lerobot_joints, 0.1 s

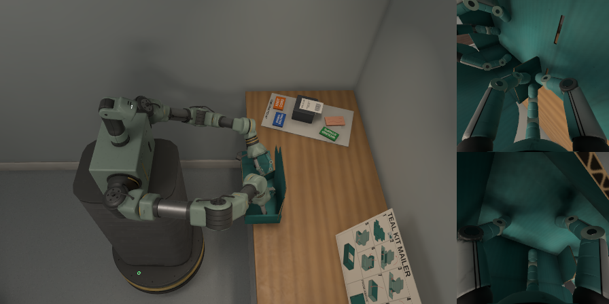R joints 102 15 -128 86 -96 50 137, 587 -51 874, 22 17 -96, -15 98 13, 81, tips 0 -48 146, 41 25 146, -42 24 147. L joints 41 29 -34 94 91 -79 10, 600 90 895, 39 -68 -63, -52 40 -75, 12, tips 0 14 147, 12 -7 146, -12 -7 147. Torso joints 363. Base. Camera 438 -803 2356, -1 57 -82, 100 1 0
{"right_j1.pos": 102.5, "right_j2.pos": 14.9, "right_j3.pos": -128.1, "right_j4.pos": 86.1, "right_j5.pos": -95.9, "right_j6.pos": 49.9, "right_j7.pos": 137.4, "right_grip.pos": 57, "right_thumb_x.pos": 0.0, "right_thumb_y.pos": -48.2, "right_thumb_z.pos": 146.2, "right_index_x.pos": 41.5, "right_index_y.pos": 24.8, "right_index_z.pos": 145.7, "right_middle_x.pos": -42.1, "right_middle_y.pos": 24.0, "right_middle_z.pos": 146.6, "left_j1.pos": 41.1, "left_j2.pos": 28.8, "left_j3.pos": -33.5, "left_j4.pos": 93.7, "left_j5.pos": 90.6, "left_j6.pos": -78.5, "left_j7.pos": 10.4, "left_grip.pos": 8, "left_thumb_x.pos": 0.0, "left_thumb_y.pos": 13.8, "left_thumb_z.pos": 146.8, "left_index_x.pos": 11.7, "left_index_y.pos": -6.5, "left_index_z.pos": 146.4, "left_middle_x.pos": -12.4, "left_middle_y.pos": -6.8, "left_middle_z.pos": 146.9, "t1.pos": 363.2, "forward.pos": 0.0, "left.pos": 0.0, "turn_left.pos": 0.0}

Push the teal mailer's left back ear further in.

{"right_j1.pos": 101.7, "right_j2.pos": 15.0, "right_j3.pos": -128.3, "right_j4.pos": 85.9, "right_j5.pos": -96.3, "right_j6.pos": 49.2, "right_j7.pos": 138.0, "right_grip.pos": 57, "right_thumb_x.pos": 0.0, "right_thumb_y.pos": -48.6, "right_thumb_z.pos": 146.6, "right_index_x.pos": 42.5, "right_index_y.pos": 23.8, "right_index_z.pos": 147.7, "right_middle_x.pos": -42.2, "right_middle_y.pos": 24.7, "right_middle_z.pos": 146.0, "left_j1.pos": 41.2, "left_j2.pos": 24.5, "left_j3.pos": -36.6, "left_j4.pos": 100.4, "left_j5.pos": 74.5, "left_j6.pos": -81.7, "left_j7.pos": 36.7, "left_grip.pos": 9, "left_thumb_x.pos": 0.0, "left_thumb_y.pos": 14.3, "left_thumb_z.pos": 146.8, "left_index_x.pos": 12.0, "left_index_y.pos": -7.1, "left_index_z.pos": 147.1, "left_middle_x.pos": -12.3, "left_middle_y.pos": -6.7, "left_middle_z.pos": 146.9, "t1.pos": 362.3, "forward.pos": -0.2, "left.pos": 0.2, "turn_left.pos": 0.0}
